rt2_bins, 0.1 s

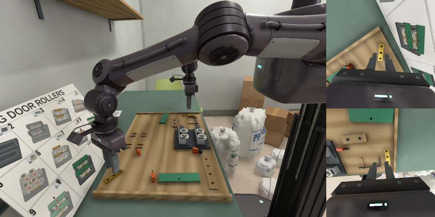R 387 -230 902, 0 0 -100, 0 -100 0, 23. L 656 218 873, 0 0 -100, 81 -59 0, 24. Base. Camera 459 624 1221, 7 -93 -36, -100 -7 -4

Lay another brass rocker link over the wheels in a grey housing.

0 129 122 128 128 128 134 202 128 128 128 128 128 128 200 128 128 128
